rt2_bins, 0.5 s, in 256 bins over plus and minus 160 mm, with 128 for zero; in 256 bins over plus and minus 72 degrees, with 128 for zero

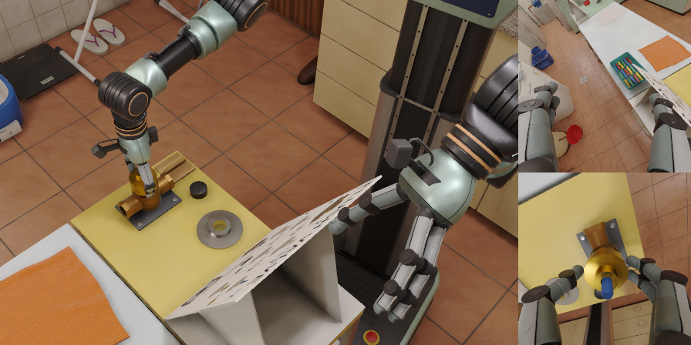R 437 -389 93, 0 0 -100, -48 -88 0, 60, tips 0 -39 145, 12 38 146, -12 38 147. L 591 152 484, 70 -28 -66, -60 -72 -34, 126, tips 0 75 145, 12 -74 147, -12 -74 147. Base. Camera 938 245 1036, -53 -36 -77, -57 82 1

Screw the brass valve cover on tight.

0 126 128 128 128 127 233 131 128 128 128 128 128 128 128 128 128 128 128 128 128 128 128 0 128 128 128 128 128 128 128 128 128 128 128 128
